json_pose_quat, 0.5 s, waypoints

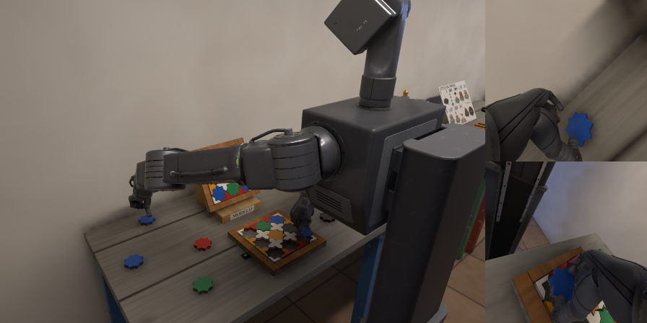R 262 -65 46, 0 0 -100, -38 93 0, 27, tips 13 13 91, 13 68 92, 6 37 53, -8 36 47, -18 35 43. L 686 297 41, 0 0 -100, -100 4 0, 32, tips 13 -9 92, 13 -70 92, 5 -37 62, -8 -34 55, -18 -33 50. Base. Camera -315 619 695, 73 -55 -41, -60 -80 0
{"right": {"position": [0.262, -0.065, 0.046], "rotation": [0.002, 0.193, -0.981, 0.000], "gripper": 0.027, "thumb": [0.013, 0.013, 0.091], "index": [0.013, 0.068, 0.092], "middle": [0.006, 0.037, 0.053], "ring": [-0.008, 0.036, 0.047], "little": [-0.018, 0.035, 0.043]}, "left": {"position": [0.686, 0.297, 0.041], "rotation": [0.002, -0.693, 0.721, 0.000], "gripper": 0.032, "thumb": [0.013, -0.009, 0.092], "index": [0.013, -0.070, 0.092], "middle": [0.005, -0.037, 0.062], "ring": [-0.008, -0.034, 0.055], "little": [-0.018, -0.033, 0.050]}, "base": [0.000, 0.000, 0.000]}

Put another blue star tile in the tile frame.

{"right": {"position": [0.262, -0.066, 0.032], "rotation": [0.004, 0.212, -0.977, -0.004], "gripper": 0.012, "thumb": [0.012, 0.020, 0.090], "index": [0.014, 0.060, 0.090], "middle": [0.006, 0.037, 0.054], "ring": [-0.008, 0.035, 0.047]}, "left": {"position": [0.686, 0.295, 0.019], "rotation": [0.001, -0.692, 0.722, -0.001], "gripper": 0.035, "thumb": [0.013, -0.007, 0.094], "index": [0.013, -0.072, 0.094], "little": [-0.018, -0.033, 0.049]}}
